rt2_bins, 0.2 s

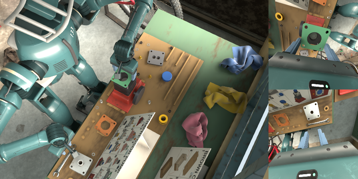R 303 -329 217, -1 0 -100, -2 -100 0, 32. L 356 75 254, -1 -1 -100, -100 2 1, 81. Base. Camera 750 -527 1696, -20 35 -91, 87 48 -1

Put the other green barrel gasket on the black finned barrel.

0 128 128 128 128 128 128 180 127 139 124 128 128 128 90 128 128 128
